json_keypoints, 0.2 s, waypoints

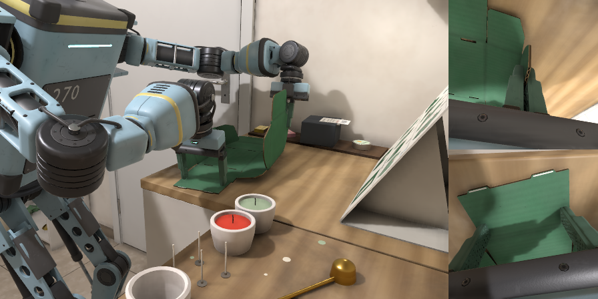R 435 -5 866, 3 21 -98, -99 12 0, 92. L 606 293 945, -2 -26 -97, 99 -11 1, 3. Base. Camera 679 -758 1185, -24 92 -30, 97 25 1
{"right": {"points": [432.4, -30.7, 983.5, 491.1, -12.0, 866.2, 379.7, 1.1, 866.2]}, "left": {"points": [608.3, 324.0, 1061.2, 617.2, 291.5, 945.4, 594.8, 294.0, 945.2]}, "base": [0.0, 0.0, 0.000]}

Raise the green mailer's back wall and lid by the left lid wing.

{"right": {"points": [431.2, -33.0, 966.7, 490.4, -15.5, 849.4, 378.8, -1.8, 849.1]}, "left": {"points": [607.3, 324.1, 1060.1, 614.6, 291.7, 944.4, 594.5, 293.8, 944.3]}, "base": [-0.5, 0.0, 0.000]}
